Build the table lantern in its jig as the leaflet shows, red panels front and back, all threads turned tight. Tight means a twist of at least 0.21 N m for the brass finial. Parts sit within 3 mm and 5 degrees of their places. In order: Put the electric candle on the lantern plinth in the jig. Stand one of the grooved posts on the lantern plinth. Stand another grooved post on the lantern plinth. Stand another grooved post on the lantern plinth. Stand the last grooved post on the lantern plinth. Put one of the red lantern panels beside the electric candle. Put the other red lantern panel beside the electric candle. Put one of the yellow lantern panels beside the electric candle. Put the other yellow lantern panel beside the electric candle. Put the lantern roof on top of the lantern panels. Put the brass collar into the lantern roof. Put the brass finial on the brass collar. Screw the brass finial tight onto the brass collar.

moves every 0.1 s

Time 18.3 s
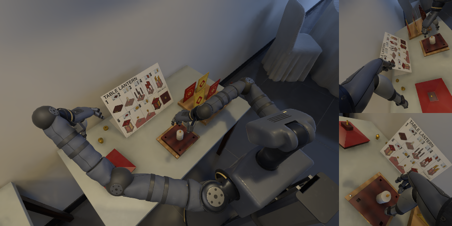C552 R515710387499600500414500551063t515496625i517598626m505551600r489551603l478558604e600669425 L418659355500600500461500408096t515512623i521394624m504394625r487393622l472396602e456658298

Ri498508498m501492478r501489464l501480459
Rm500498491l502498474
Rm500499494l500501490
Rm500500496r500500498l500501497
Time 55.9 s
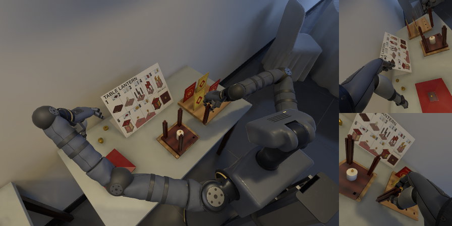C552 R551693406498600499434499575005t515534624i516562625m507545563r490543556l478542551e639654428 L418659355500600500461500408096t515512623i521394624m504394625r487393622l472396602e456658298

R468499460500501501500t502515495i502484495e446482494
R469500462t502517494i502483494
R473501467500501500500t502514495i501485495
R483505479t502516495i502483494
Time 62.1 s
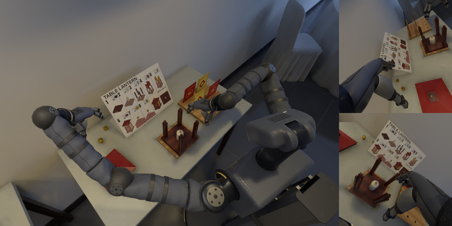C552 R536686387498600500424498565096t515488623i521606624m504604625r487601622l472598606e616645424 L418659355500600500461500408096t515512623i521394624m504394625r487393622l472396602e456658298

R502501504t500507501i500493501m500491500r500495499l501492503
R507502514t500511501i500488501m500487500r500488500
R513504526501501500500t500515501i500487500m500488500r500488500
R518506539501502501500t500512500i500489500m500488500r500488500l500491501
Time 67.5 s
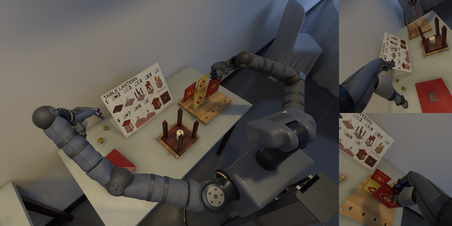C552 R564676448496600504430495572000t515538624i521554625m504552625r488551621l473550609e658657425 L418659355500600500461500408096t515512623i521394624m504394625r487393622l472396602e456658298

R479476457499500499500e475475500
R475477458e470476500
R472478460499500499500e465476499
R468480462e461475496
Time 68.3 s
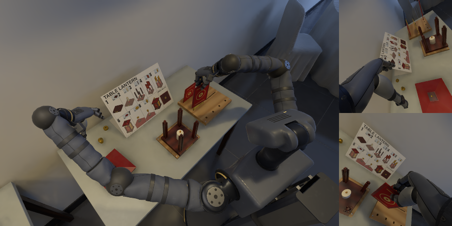C552 R536658412499600501431498572000t515538624i521554625m504552625r488551621l473550609e626637422 L418659355500600500461500408096t515512623i521394624m504394625r487393622l472396602e456658298

R454492475e452484482
R452493476e454486479
R452493477e454490478
R454495479499500500500t500508497i499495498m501495498e456493476
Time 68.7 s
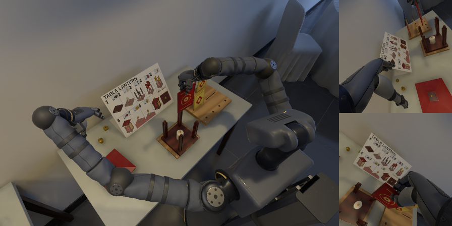C552 R515655402500600501431499572000t515538624i521554625m504552625r488551621l473550609e605631413 L418659355500600500461500408096t515512623i521394624m504394625r487393622l472396602e456658298

R459497482
R473502488
R488506494
R498506498
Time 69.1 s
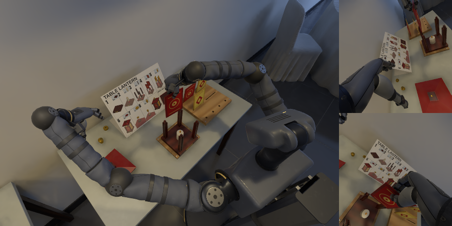C552 R502656396501600500431501572000t515538624i520554625m504551625r488551621l473550609e593630406 L418660354500600500461501408096t515512623i521394624m504394625r487393622l472396602e456658298

R501502500
hold
hold
R500500500500499500500i500496499m500496498
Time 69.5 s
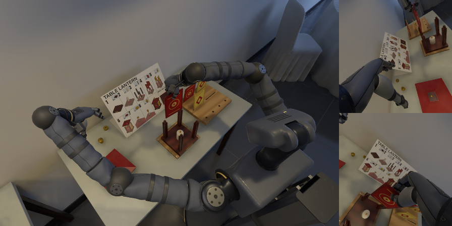C552 R502656396500600500431500572000t515538624i520554625m504551625r488551621l473550609e593631406 L418659355500600500461500408096t515512623i521394624m504394625r487393622l472396602e456658298

R500500501501496501500
R500501501502493501500
R500501500502490502500
R500502500501489502500
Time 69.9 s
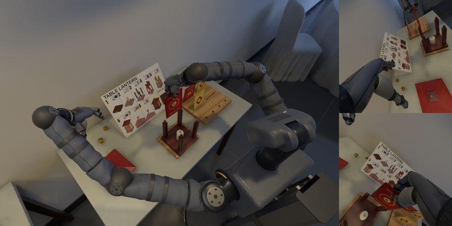C552 R502657396498600502424497565000t515538624i520554625m504551625r488551621l473550609e594632408 L418659355500600500461500408096t515512623i521394624m504394625r487393622l472396602e456658298

R500503500500493501500
R500504500
R500504500500499500500
R500505500
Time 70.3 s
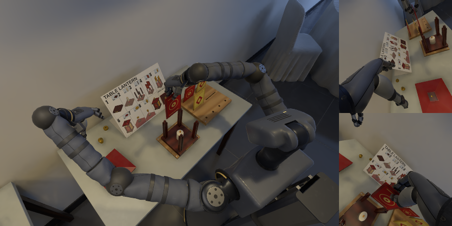C552 R502658396497600502420497560000t515538624i520554625m504551625r488551621l473550609e595634410 L418659355500600500461500408096t515512623i521394624m504394625r487393622l472396602e456658298

R500506500
R501506500
R501505500
R500504500
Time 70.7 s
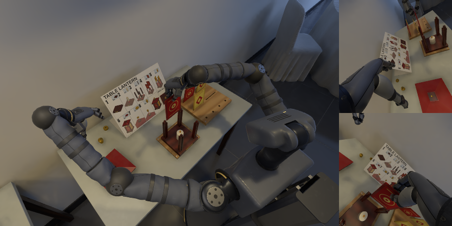C552 R502661396497600502420497559000t515538624i520554625m504551625r488551621l473550609e595635411 L418659355500600500461500408096t515512623i521394624m504394625r487393622l472396602e456658298

hold
R500501500t499508497
hold
hold
hold
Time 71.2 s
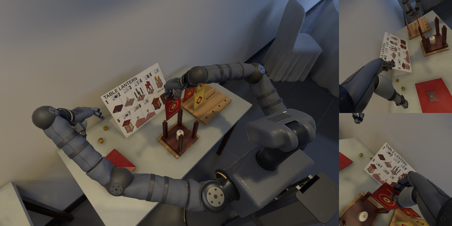C552 R502662396497600502420497559000t515538624i520554625m504551625r488551621l473550609e595636411 L418659355500600500461500408096t515512623i521394624m504394625r487393622l472396602e456658298

R501500500501500502500
R502501500501500503500
R502503500500500503500
R501504500
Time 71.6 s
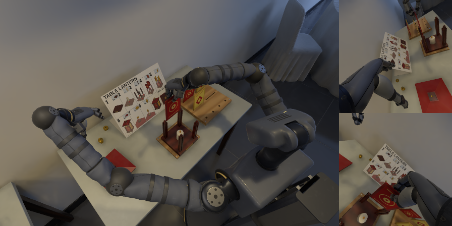C552 R502662396494600503420493559000t515538624i520554625m504551625r488551621l473550609e597636413 L418659355500600500461500408096t515512623i521394624m504394625r487393622l472396602e456658298

R501505500
R500505500
R500504500
R500503500
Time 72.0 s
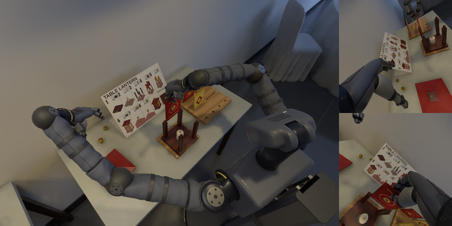C552 R502664396494600503420493559000t515538624i520554625m504551625r488551621l473550609e597637413 L418659355500600500461500408096t515512623i521394624m504394625r487393622l472396602e456658298

R501502500
hold
hold
hold
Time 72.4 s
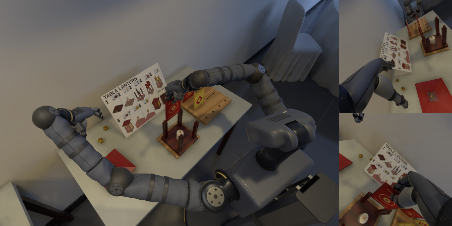C552 R502665396494600503420493559000t515538624i520554625m504551625r488551621l473550609e597638414 L418659355500600500461500408096t515512623i521394624m504394625r487393622l472396602e456658298

R500506500t498508498m501495497
R500512500e501502502
R500516500
R500518500
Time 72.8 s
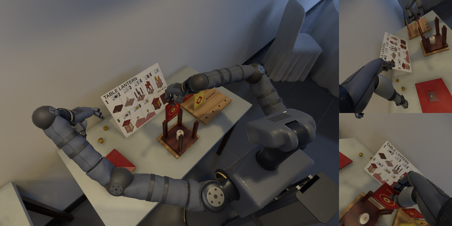C552 R502669396494600503420493559000t515538624i520554625m505551625r488551621l473550609e598639414 L418659355500600500461500408096t515512623i521394624m504394625r487393622l472396602e456658298

R500522500
R500525500
R500528500
R500529500
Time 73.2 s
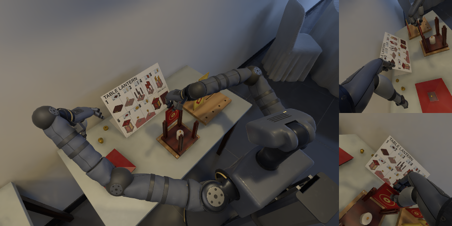C552 R502680396494600503420493559000t515538624i520554625m505551625r488551621l473550609e597644417 L418659355500600500461500408096t515512623i521394624m504394625r487393622l472396602e456658298

R500529500e500510504
R501528500
R501528500
R500528500
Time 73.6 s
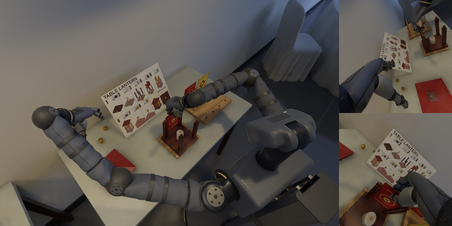C552 R502694396494600503420493559000t515538624i520554625m505551625r488551621l473550609e597649419 L418659355500600500461500408096t515512623i521394624m504394625r487393622l472396602e456658298

R500522500
R500515500
R501510500
R501507499t499509497i500497499m500496498r500501500
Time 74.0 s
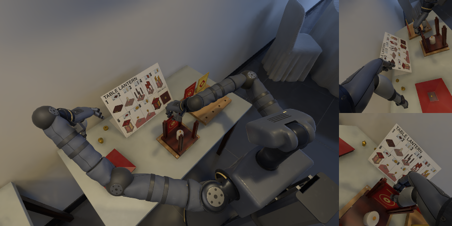C552 R502701396494600503420493559000t515538624i520554625m505551625r488551621l473550609e597653420 L418659355500600500461500408096t515512623i521394624m504394625r487393622l472396602e456658298

R500506500
R500506500
hold
R500501500
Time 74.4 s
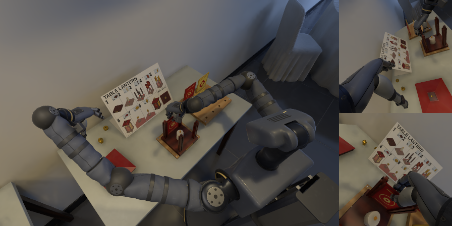C552 R502703396494600503420493559000t515538624i521554625m505551625r488551621l473550609e596655420 L418659355500600500461500408096t515512623i521394624m504394625r487393622l472396602e456658298

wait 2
Rt500507498i500497499m500497498
R500501500t500502499i500499499m500499499
Rt500499500i500501500m500501500r500501500l500501500
Rt500498500i500502500m500502500r500503500l500503500
Rt500497500i500503500m500503500r500504500l500504500
Rt500496500i500504500m500504500r500505500l500505500
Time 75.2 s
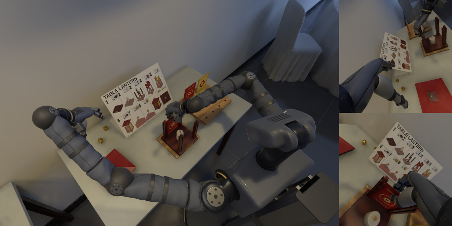C552 R502703397494600503420493559004t515536624i521556625m504553625r488553621l473552609e596655420 L418659355500600500461500408096t515512623i521394624m504394625r487393622l472396602e456658298

Rt500494500i500508500m500510500r500509500l500514500
Rr500509501l500512500
hold
R501498500l500503500
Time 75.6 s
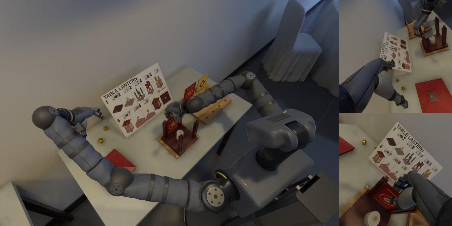C552 R502703397494600503420493559019t515530624i521564625m504563625r488564622l473565609e596655420 L418659355500600500461500408096t515512623i521394624m504394625r487393622l472396602e456658298

R501491499
R501483499l499501500
R502475499e502484496
R503471501t500498500i500502500m500503500r499502500l500502500
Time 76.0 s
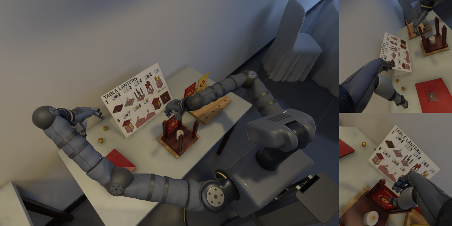C552 R502698396494600503420493559019t515530624i521564625m504564625r488564622l473567609e597651420 L418659355500600500461500408096t515512623i521394624m504394625r487393622l472396602e456658298

R507473512500501500500l500502500
R512477525t500498500r500502500
R517484537500502499500
R520489543500503499500
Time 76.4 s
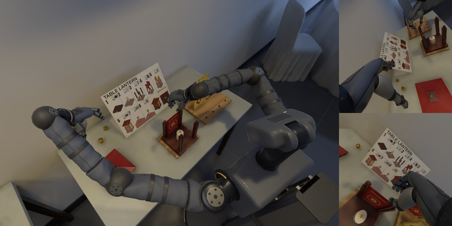C552 R507687406494600503421494561024t515527624i521566625m504567625r488567622l473569609e604648422 L418659355500600500461500408096t515512623i521394624m504394625r487393622l472396602e456658298

R521494546500503500500e529503511
R521498546500503500500e529504510
R521503545501503500500e527508509
R521508545501503500500e525510508
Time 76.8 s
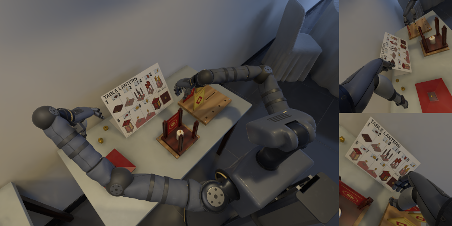C552 R516686426494600504424493564024t515527624i521566625m504567625r488567622l473569609e617650426 L418659355500600500461500408096t515512623i521394624m504394625r487393622l472396602e456658298

R520512545500503499500
R520514545500503499500
R520516543500503500500
R520517542500504500500
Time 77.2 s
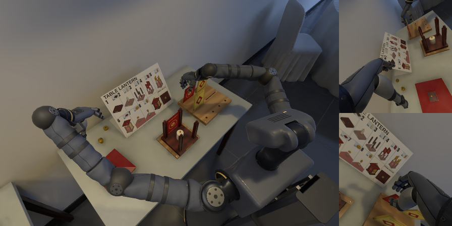C552 R525692445495600503427494568024t515527624i521566625m504567625r488567622l473569609e626656429 L418659355500600500461500408096t515512623i521394624m504394625r487393622l472396602e456658298

R518517540501503500500
R516517536501503500500e513508502
R512513526e509504501
R508507516e505504501
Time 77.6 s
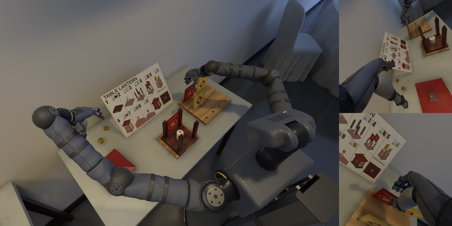C552 R532698459496600504430494571024t515527624i521566625m504567625r488567622l473569609e632660430 L418659355500600500461500408096t515512623i521394624m504394625r487393622l472396602e456658298

R503503507
hold
hold
hold
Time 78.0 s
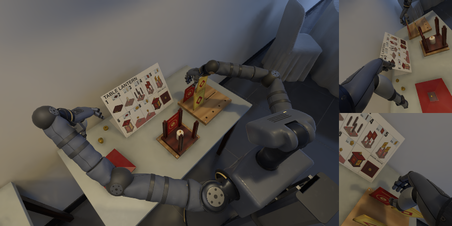C552 R533699462496600504430494571024t515527624i521566625m504567625r488567622l473569609e632661430 L418659355500600500461500408096t515512623i521394624m504394625r487393622l472396602e456658298

R500505500500501500500t500502500r500496500l500497500
R499512501t500506499i500498500m500499500
R499518501500501500500t500503500m500497500l500497500
R499520501t500502499i501500500m499500500r500498500l500497500
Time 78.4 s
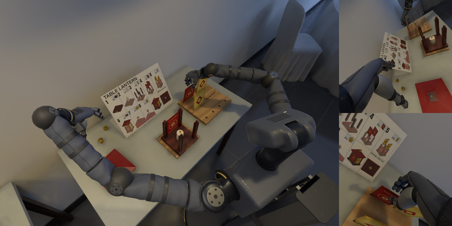C552 R533705463496600504431494572019t515531624i521564625m504565625r488563622l473566609e632663431 L418659355500600500461500408096t515512623i521394624m504394625r487393622l472396602e456658298

R500517501t501506499i500498500m500499500r500497500l500497500
R500512500t500503500i500496500m500496500r500495500l500494500
R500505500r500495500l500494500
Rt499501501i500496500m500496500r500494500l500494500
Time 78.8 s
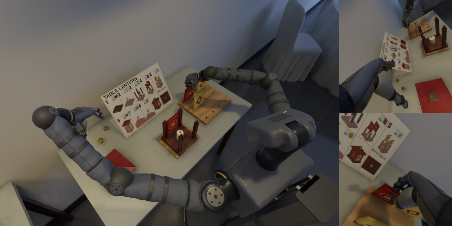C552 R533709463496600504431494572012t515534624i521561625m504561625r488558622l473559609e632666431 L418659355500600500461500408096t515512623i521394624m504394625r487393622l472396602e456658298

Rt500502500i500496500m500496500r500494500l500494500
Rt500503500i500496500m500496500r500494500l500495500
Rt500504500i500496500m500495500
Rt500499500i500496500m500495500r500499499
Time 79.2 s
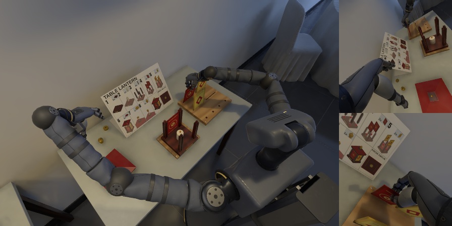C552 R533709463496600504431494572005t515536625i521556625m504556625r488553622l473553610e632666431 L418659355500600500461500408096t515512623i521394624m504394625r487393622l472396602e456658298

Ri500495500m500495500
Ri500495500m500495500
Rt500506499i500499499m500501500l500499500
Rt501511497i500499498m500501499
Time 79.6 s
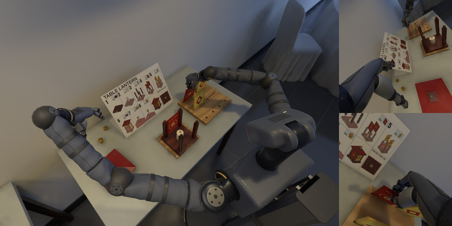C552 R533709463496600504431494572002t515535624i521552625m504552625r488552621l473553610e632666431 L418659355500600500461500408096t515512623i521394624m504394625r487393622l472396602e456658298

Rt501512497i500498498m500500499
Ri500496498r500498499
R500498500m500498499l500498499
R501490499
R501479499i499496499
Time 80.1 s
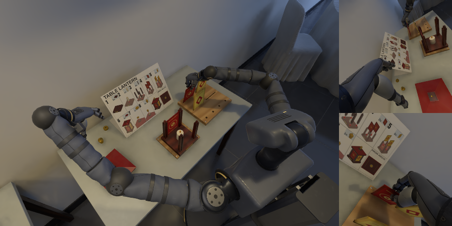C552 R533708463496600504431494572000t515538624i521553624m504554625r487553621l472552609e632665431 L418659355500600500461500408096t515512623i521394624m504394625r487393622l472396602e456658298

R501466499
R500456499500500499500l501500500e496478496
R500450498i500494498m500498499e494474495
R500447495e493474494
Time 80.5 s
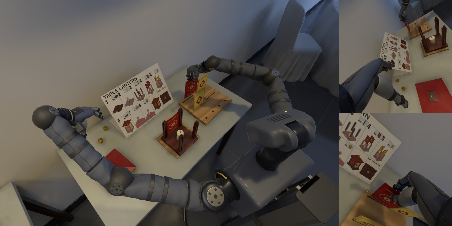C552 R533690462496600504431494572000t515539624i521554625m504553625r487552621l473551609e630657429 L418659355500600500461500408096t515512623i521394624m504394625r487393622l472396602e456658298

R499448485e493475493
R497452474e493475492
R496459464499500499500
R496465458
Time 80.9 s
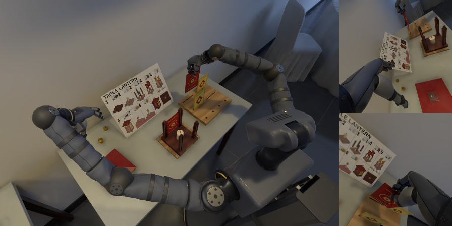C552 R532669452497600504431495572000t515539624i521554625m504553625r487552621l473552609e628646426 L418659355500600500461500408096t515512623i521394624m504394625r487393622l472396602e456658298

R495472454499500499500
R495475451499500499500
R495479449e490479489
R495481448499500499500e489478487
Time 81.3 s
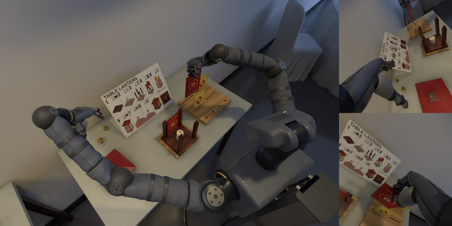C552 R530659434498600503431496572000t515539624i521554625m504553625r487552621l473552609e624638422 L418659355500600500461500408096t515512623i521394624m504394625r487393622l472396602e456658298

R495485447
R495488447
R495491447499499499500
R495495446
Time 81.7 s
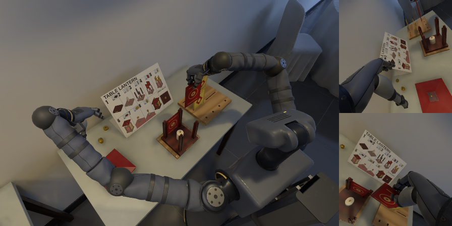C552 R527653408499600502430498572000t515539624i521554625m504553625r487552621l473552609e618630416 L418659355500600500461500408096t515512623i521394624m504394625r487393622l472396602e456658298

R494498445499500499500e481483483
R494501445e480483481
R495502447499500499500e480485481
R495504453t499508497l499500500e480488482
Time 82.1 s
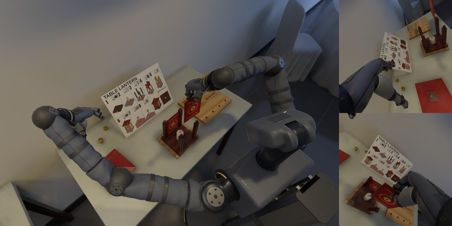C552 R525653386500600501430499572000t515539624i521554625m504553625r487552621l473552609e609623408 L418659355500600500461500408096t515512623i521394624m504394625r487393622l472396602e456658298

R497507469e486494488
R499509485
R500506496
R501502500
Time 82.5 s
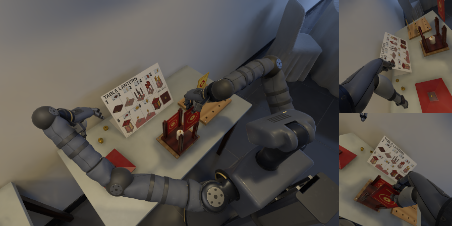C552 R524656375500600501430500572000t515538624i521554625m504553625r487552621l472552609e605621405 L418659355500600500461500408096t515512623i521394624m504394625r487393622l472396602e456658298

hold
hold
R500500500
R500501500500497501500
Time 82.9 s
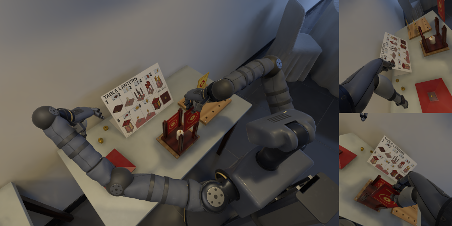C552 R524656375500600501430500572000t515538624i521554625m504553625r487552621l472552609e605622405 L418659355500600500461500408096t515512623i521394624m504394625r487393622l472396602e456658298

R500502500500495502500
R500502501500494503500
R500502501501495502500
R500503500500497501500
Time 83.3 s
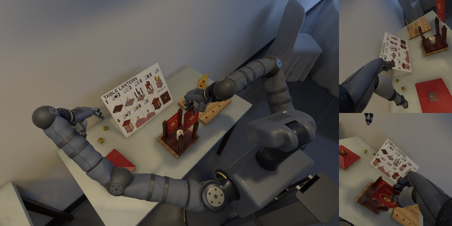C552 R524657375497600501425497566000t515538624i521554625m504553625r487552621l472552609e606624408 L418659355500600500461500408096t515512623i521394624m504394625r487393622l472396602e456658298

R499504499
R500505500
R500505500
R500504500
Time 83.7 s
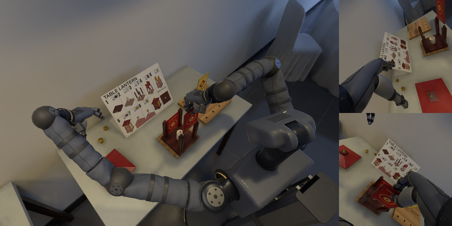C552 R523659375497600501424497565000t515538624i521554625m504553625r487552621l472552609e606625409 L418659355500600500461500408096t515512623i521394624m504394625r487393622l472396602e456658298

R500504500
R501505500
R501505500
hold
